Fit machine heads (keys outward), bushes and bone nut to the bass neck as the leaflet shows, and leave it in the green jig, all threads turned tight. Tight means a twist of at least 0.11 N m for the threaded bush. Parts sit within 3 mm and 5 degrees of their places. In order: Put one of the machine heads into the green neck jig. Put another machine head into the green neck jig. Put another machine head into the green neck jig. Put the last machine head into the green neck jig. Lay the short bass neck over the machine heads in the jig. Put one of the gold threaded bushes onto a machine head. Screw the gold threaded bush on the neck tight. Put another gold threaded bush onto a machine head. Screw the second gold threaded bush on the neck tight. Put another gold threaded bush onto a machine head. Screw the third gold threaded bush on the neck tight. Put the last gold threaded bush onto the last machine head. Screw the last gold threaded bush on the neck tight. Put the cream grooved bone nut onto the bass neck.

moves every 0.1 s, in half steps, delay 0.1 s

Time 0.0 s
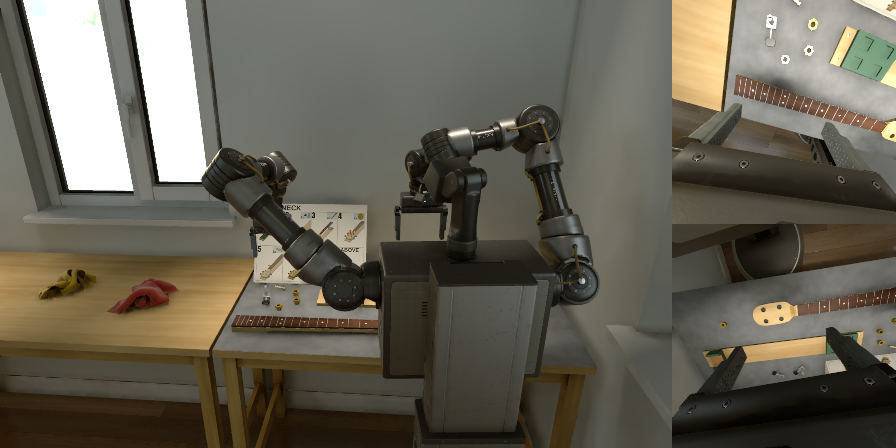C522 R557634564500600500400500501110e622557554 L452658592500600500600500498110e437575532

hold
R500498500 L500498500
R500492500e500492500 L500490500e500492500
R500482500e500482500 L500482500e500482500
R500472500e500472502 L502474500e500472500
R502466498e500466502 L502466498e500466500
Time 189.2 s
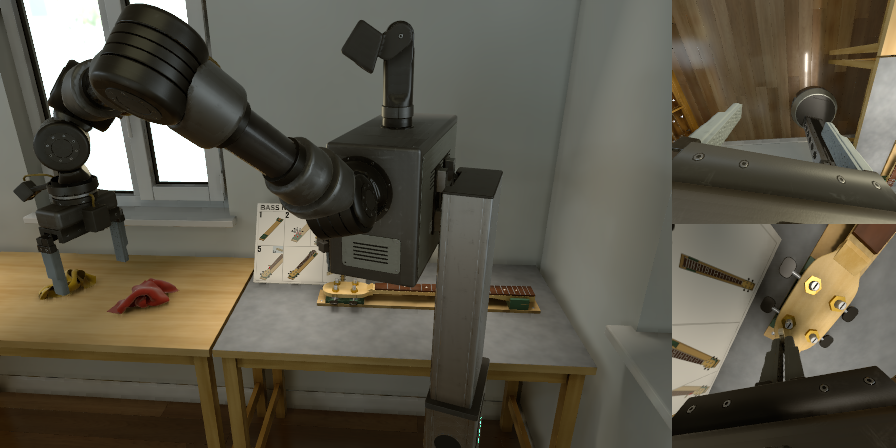C522 R497693629500600501567501426005e540591655 L401587430500600500539500592110e452504393

R602500473498436498500
R600500473500436500500
R596502474500438500500
R583508478500448500500
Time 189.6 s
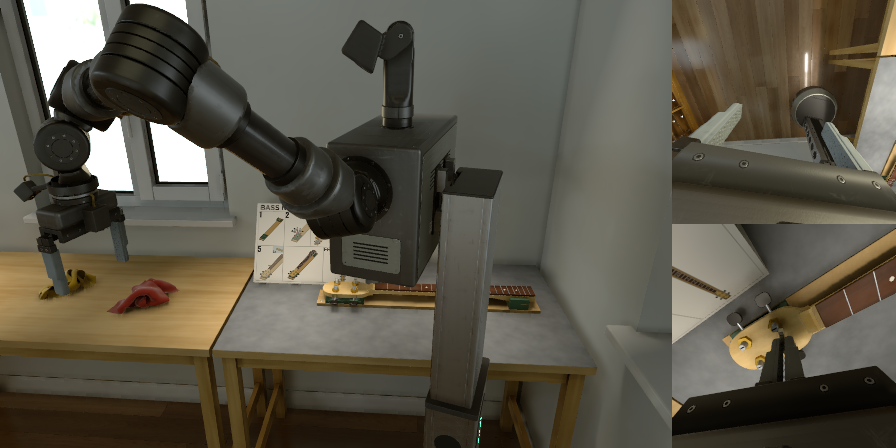C522 R518693623500600500593500464005e555589657 L401587430500600500539500592110e452504393

R566514483500458500500
R538520490500476500500
R517524497500490500500
R504518501
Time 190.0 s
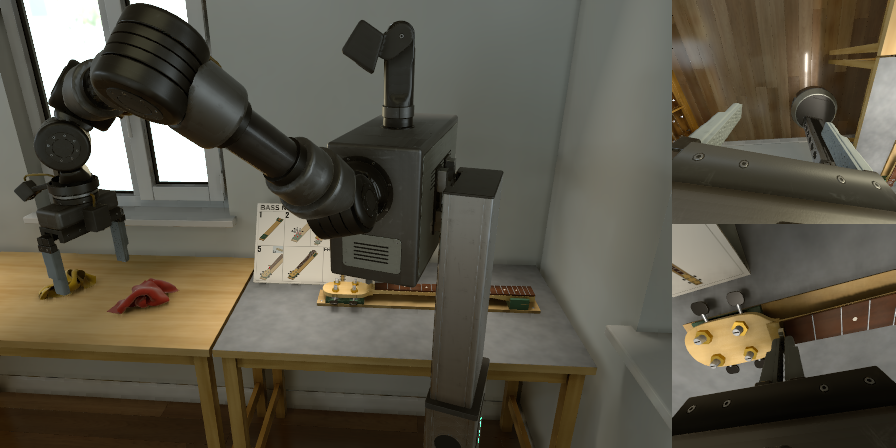C522 R530696620500600500599500489005e565588657 L402587430500600500539500592110e452504393

hold
R500500500500500500500
hold
R500500500
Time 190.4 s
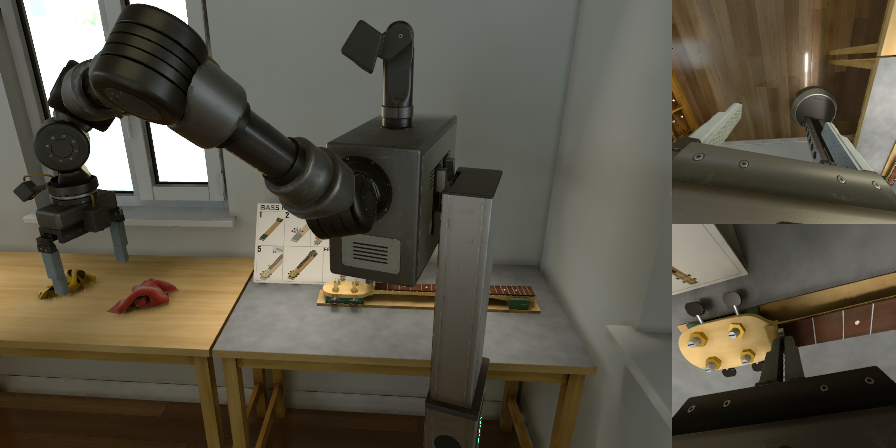C522 R530698620500600500599500490005e565589656 L401587430500600500539500592110e452504393

R498506502
R495512503
R498516502
R500516500
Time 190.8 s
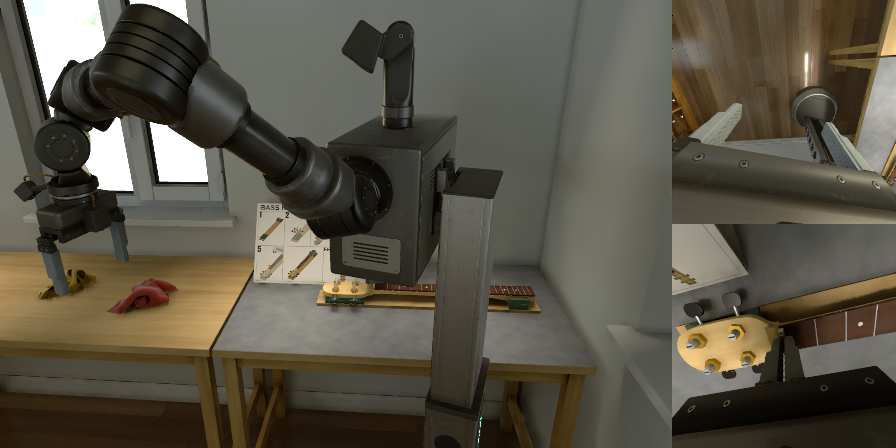C522 R530699620500600500599500490005e564589656 L401587430500600500539500592110e452504393

R500512500
R500508500
hold
R500502500
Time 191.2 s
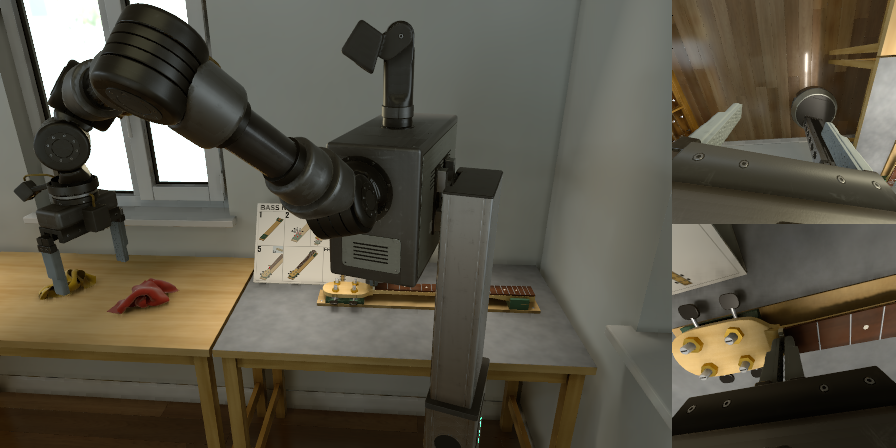C522 R530702620500600500599500490005e564591656 L402587430500600500539500592110e452504393

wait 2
R500502500500498500519
hold
R500502500500500500500
hold
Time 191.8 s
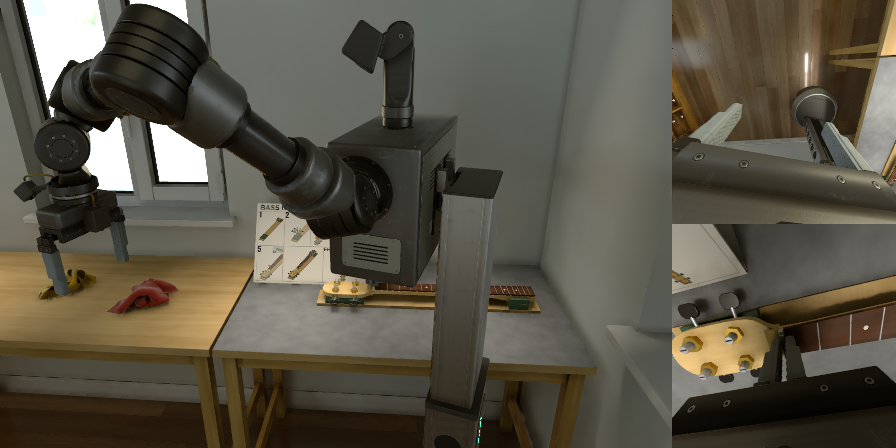C522 R530702620500600500600500490022e564591656 L402587430500600500539500592110e452504393

hold
hold
R500494500
R500484500
R500464500
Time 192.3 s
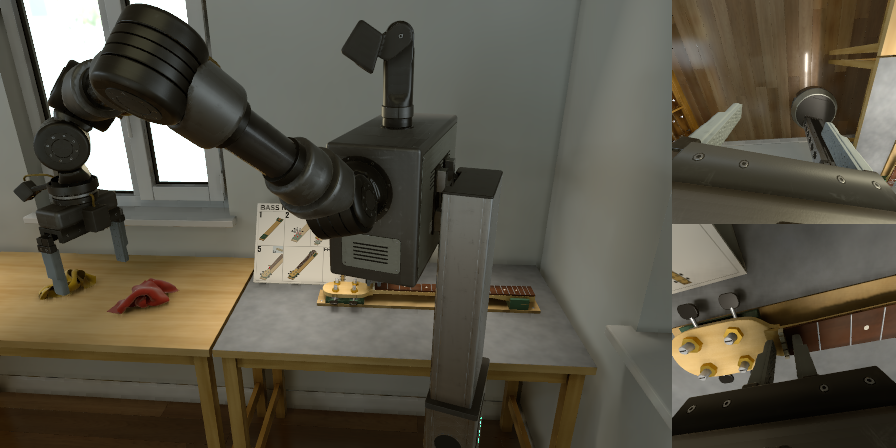C522 R530701620500600500600500490024e564591656 L401587430500600500539500592110e452504393

R500444500
R500424500
R500410498
R502408500
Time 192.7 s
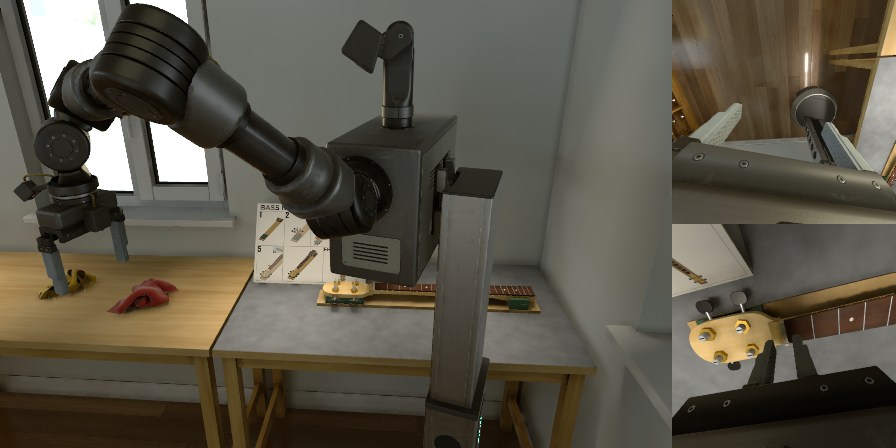C522 R530688620500600500600500490024e568583657 L401587430500600500539500592110e452504393

R502416500
R500432500
R500454500
R500476502
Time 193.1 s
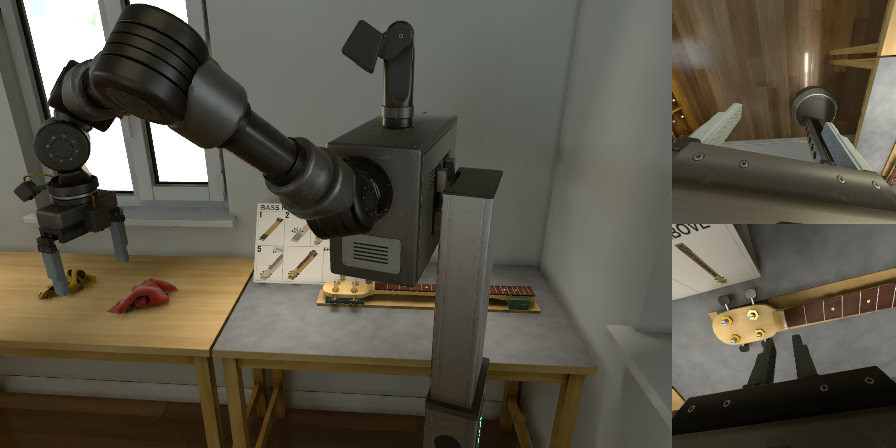C522 R530673620499600500600501490024e571577658 L402587430500600500539500592110e452504393

hold
hold
hold
hold
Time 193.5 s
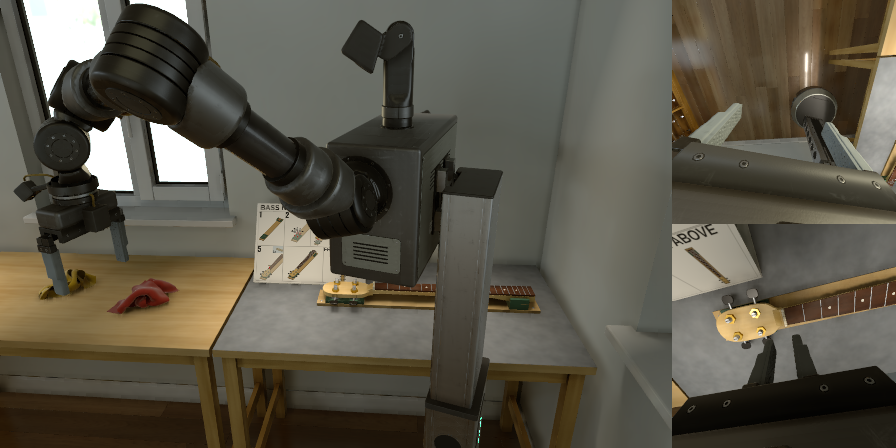C522 R530670621500600500600500490024e571576658 L401587430500600500539500592110e452504393

hold
hold
hold
hold
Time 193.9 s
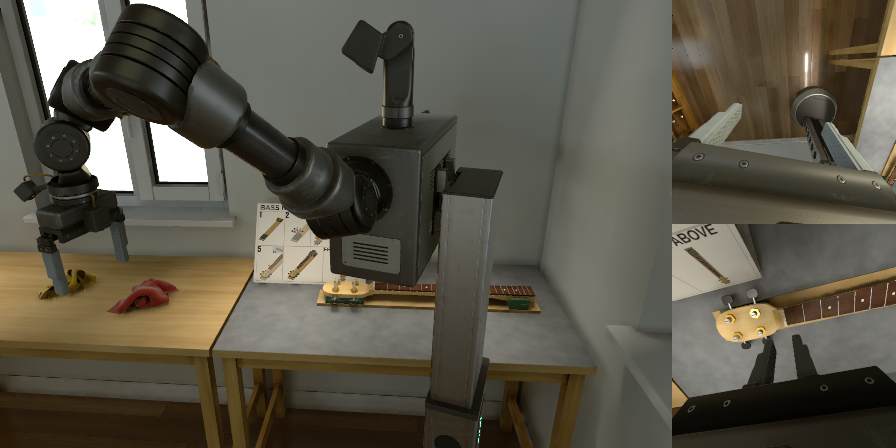C522 R530670621500600500600500490024e571576658 L401587430500600500539500592110e452504393

hold
hold
hold
hold
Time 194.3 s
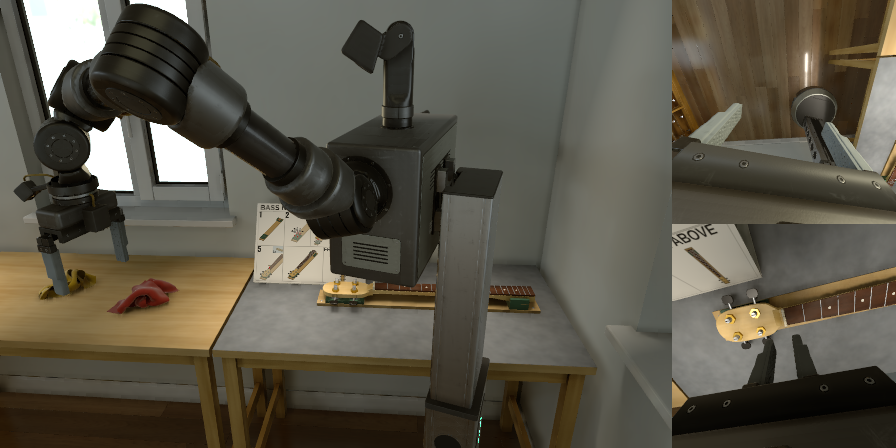C522 R530670621500600500600500490024e571576658 L401587430500600500539500592110e452504393

done
